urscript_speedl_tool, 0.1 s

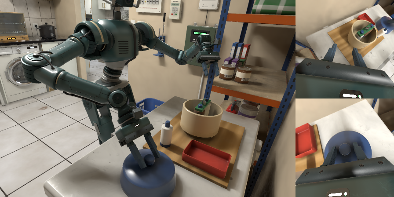R 27 396 427, 52 69 -51, -70 0 -71, 52. L 343 244 892, 13 70 -71, -98 0 -18, 50. Base. Camera 1325, 2 41 91, 100 -6 0

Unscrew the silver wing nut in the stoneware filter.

speedl(in_tool([0.030, 0.000, -0.035, 0.00, 0.00, 0.00]), a=5) # right
rq_move(134) # right
speedl(in_tool([0.000, 0.000, 0.000, 0.00, 0.00, 0.00]), a=5) # left
rq_move(140) # left
set_base([0.000, 0.000, 0.00])
